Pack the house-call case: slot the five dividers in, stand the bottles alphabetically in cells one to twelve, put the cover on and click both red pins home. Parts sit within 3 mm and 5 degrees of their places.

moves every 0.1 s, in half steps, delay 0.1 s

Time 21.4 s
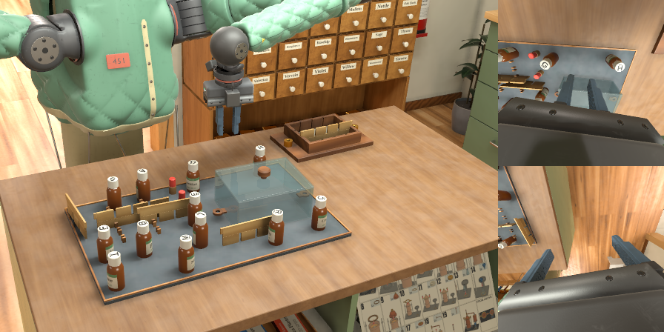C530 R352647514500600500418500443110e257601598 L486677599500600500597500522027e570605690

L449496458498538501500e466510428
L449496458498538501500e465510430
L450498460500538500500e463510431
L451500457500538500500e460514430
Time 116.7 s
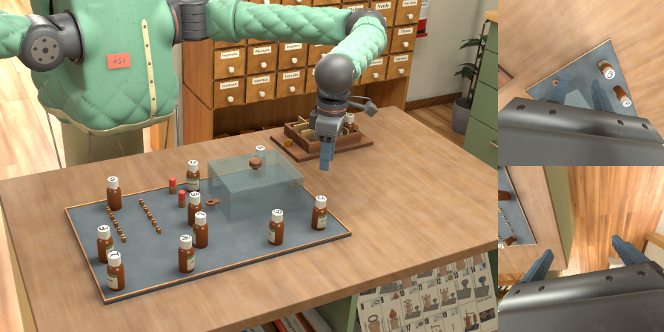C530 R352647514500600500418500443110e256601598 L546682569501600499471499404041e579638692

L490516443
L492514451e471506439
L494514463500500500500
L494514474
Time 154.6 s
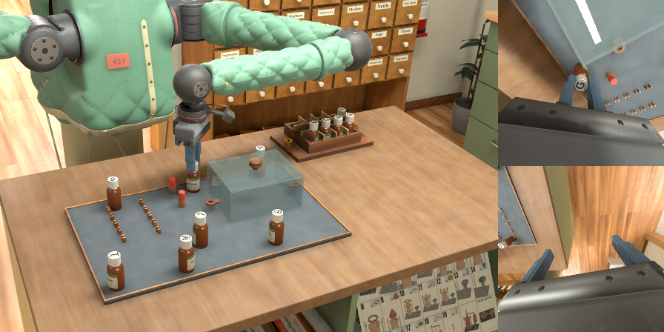C530 R352646515500600500418500443110e257601598 L469696592500600499471500404023e568643671

L500486504
L503474505
L509462509
L515452517
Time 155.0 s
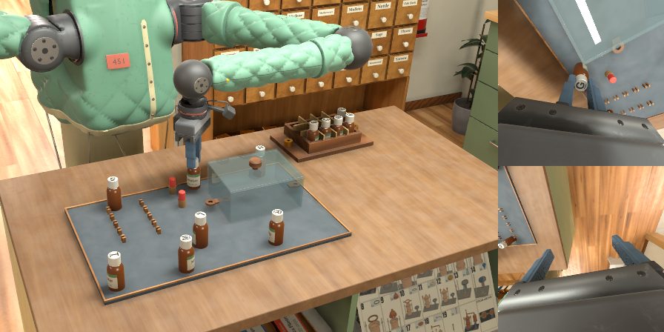C530 R352646514500600500418500443110e257601598 L469693592500600499471500404023e568642671

L525448524
L533448531
L540442538
L550434545e525470552
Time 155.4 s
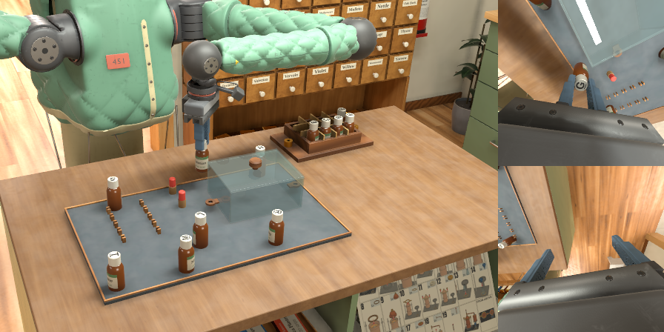C530 R352646515500600500418500443110e257601598 L476681598500600499471499404023e573636680

L561438553e532474567
L569446560e535484578
L574462567e533494584
L577470569e536502594
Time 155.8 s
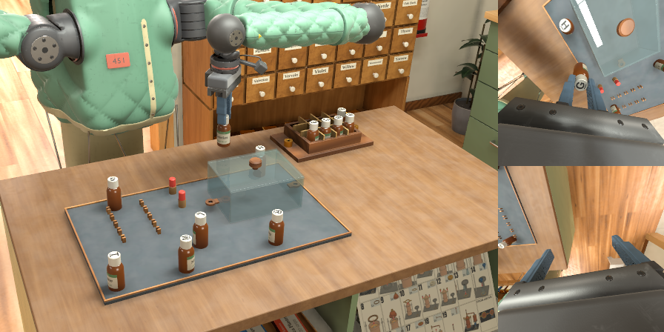C530 R352646515500600500418500443110e256601597 L491670611500600499471499404023e581632698

L580476570e533508597
L584482573e529510602
L584488573e527514607
L584492573e520514608
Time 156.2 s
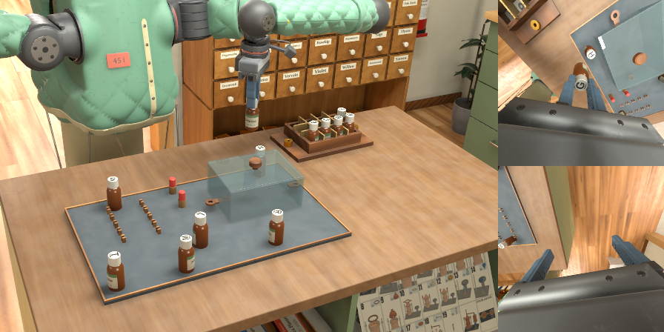C530 R352647515500600500418500443110e256601597 L508666626500600499471499404023e587633722

L583494571e515516606
L584496573e509516607
L584498573
L581500572
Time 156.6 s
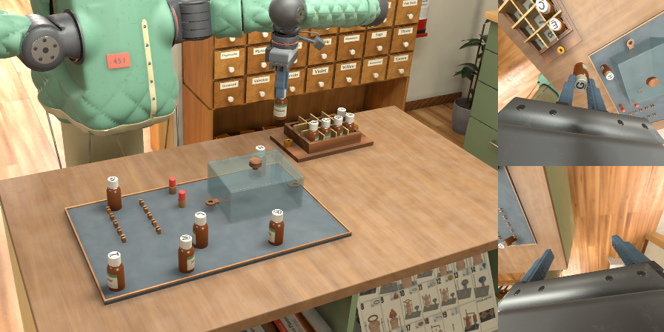C530 R352647515500600500418500443110e256601597 L524666639500600499471499404023e590635741

L581504572
L583508571e490520600
L579516569e486516595
L573524565e484518592
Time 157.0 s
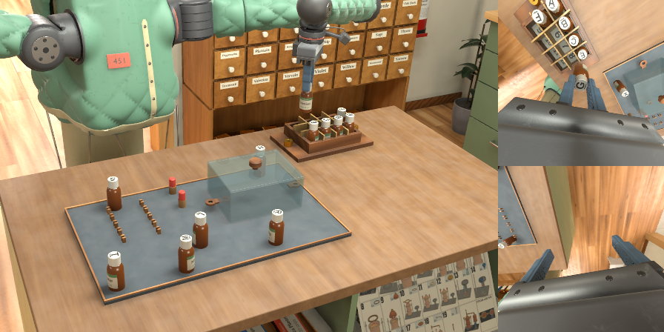C530 R352646515500600500418500443110e257601597 L542667654500600499471499404023e588640766

L562530555
L549530543
L541526536
L535526532
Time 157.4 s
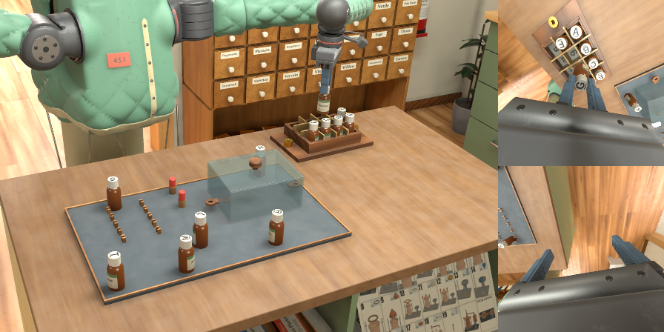C530 R352646515500600500418500443110e257601597 L556675666500600499471499404023e584645786

L524526522
L512526512
L505518506
L501506502
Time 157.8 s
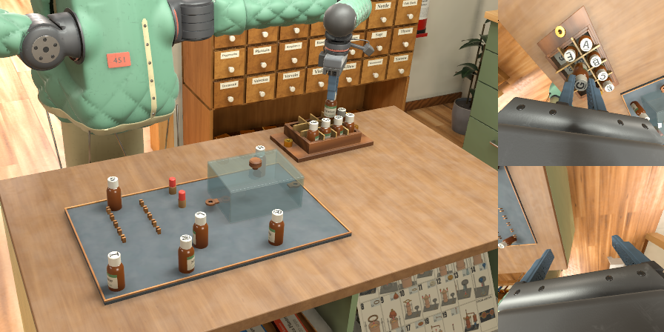C530 R352646515500600500418500443110e257601597 L559681669500600499471499404023e582646791

L499500503
hold
hold
hold
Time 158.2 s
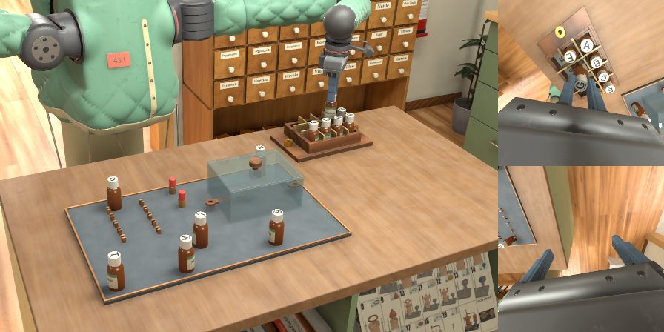C530 R352646515500600500418500443110e257601597 L559681669500600499471499404023e582646791

hold
hold
L498498501
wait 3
L499504503
L500514504
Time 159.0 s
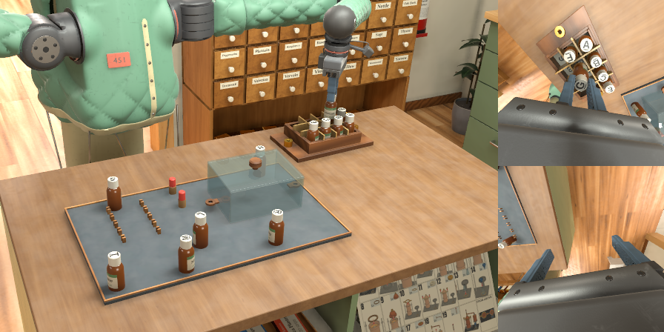C530 R352646515500600500418500443110e257601597 L559681668500600499471499404023e582646791

L500526504
L499538503
L501542502
L501544502
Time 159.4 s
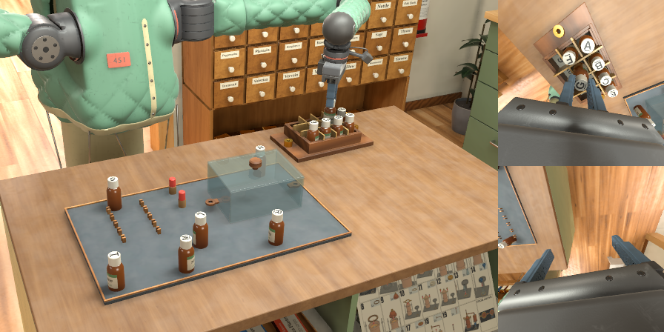C530 R352646515500600500418500443110e257601597 L559688669500600499471499404023e582648792

L501534502
L499520503500500500510
L499506503500500500508
hold
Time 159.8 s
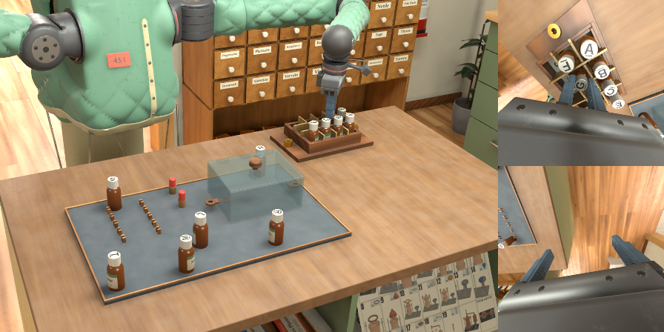C530 R352646515500600500418500443110e257601597 L559695669500600500471500404033e582650793

hold
hold
hold
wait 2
L499488503
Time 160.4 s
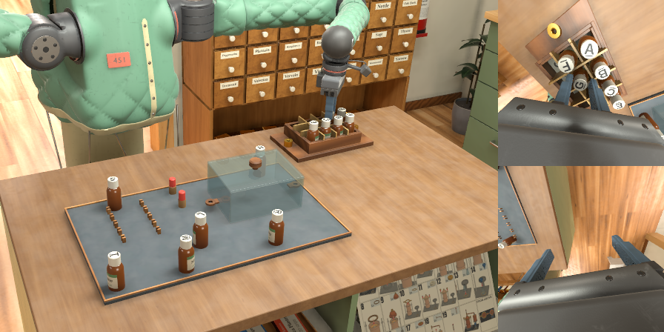C530 R352646515500600500418500443110e257601597 L559695669500600500471500404031e582650793

L498474501
Re508494494 L495462498e506488484
L489456492500502500509
R499498503 L481460478499504498500
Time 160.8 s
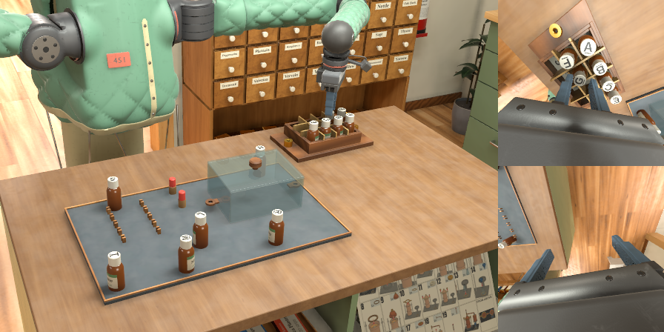C530 R352646515500600500418500443110e257601597 L558689668500600499471500404031e582647791

L468468466500504500500
L461462461500506500500
L459456455500506500500
L447462445500508500500e521482408
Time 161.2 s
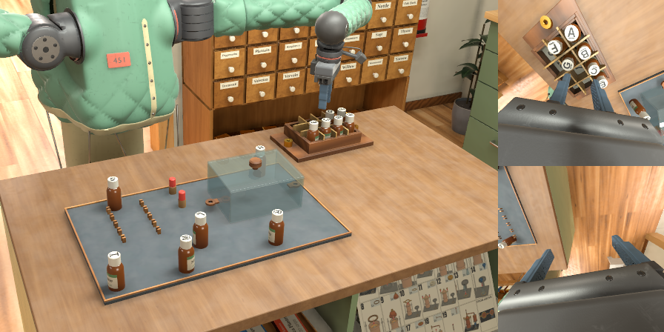C530 R353647514500600500418500443110e257601597 L552681660501600499467500406040e586645778

L434474432500510500500e521480390
L428488424500510500500
L425496418500510500500
L427502422498512501500
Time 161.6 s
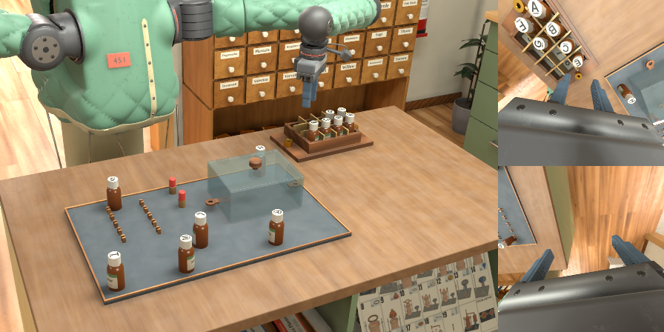C530 R352647514500600500418500443110e257601597 L537677645501600500461500408040e590642754

L427506422498512501500e501496377
L432512426498510501500e495498383
L433518430500510500500e490500387
L442524439500510500500
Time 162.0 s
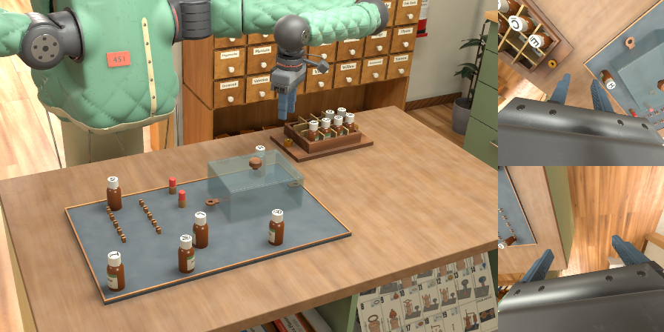C530 R352647514500600500418500443110e257601597 L522679628501600500454500411040e589641730

L454522449498508501500
L463522460498506501500
L469520468498504501500
L475520476
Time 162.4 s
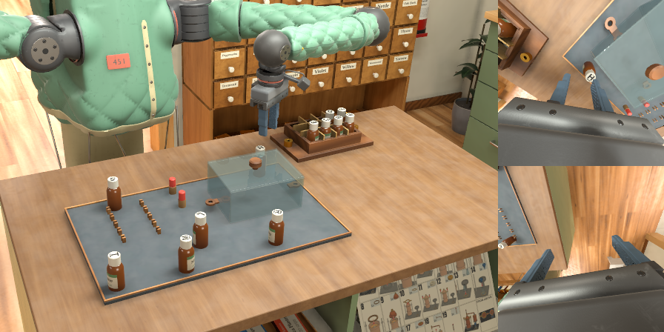C530 R352647515500600500418500443110e257601597 L512684616500600500449500414040e587644716

L485520487500502500500
L494516496
L500508500
L501502502
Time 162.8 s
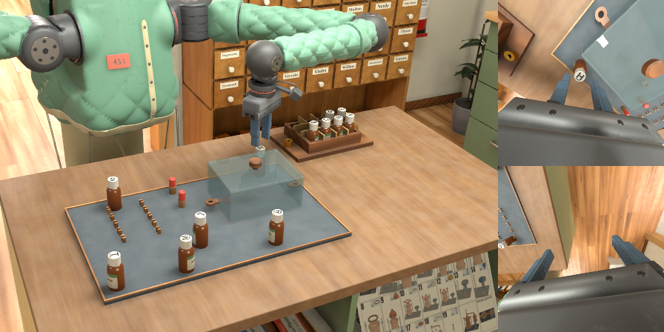C530 R352647514500600500418500443110e257601597 L509689613500600500448500415040e586645713

hold
hold
L500508504
L502518504
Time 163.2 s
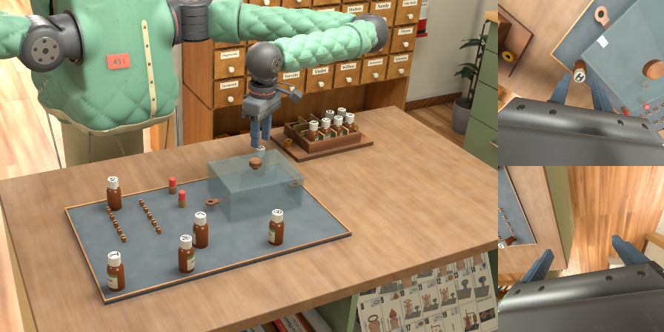C530 R352647515500600500418500443110e257601597 L509690613500600500448500415040e586646713

L502526504e502512499
L502526504
L500520504
L499514503
